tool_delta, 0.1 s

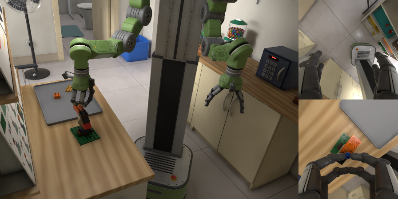R -243 632 944, -1 100 1, 26 0 96, 10, tips 19 -13 131, 18 12 130, -18 6 129, -18 -5 130. L 369 577 923, 0 100 0, -97 0 25, 126, tips 18 74 147, 18 -74 147, -18 -74 147, -18 74 147. Base. Camera 781, 4 53 85, 100 -7 0

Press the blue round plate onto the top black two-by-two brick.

R468482501501499491490t500505497i500493496m500494496r500507496 L500500500500500500500 B500500500
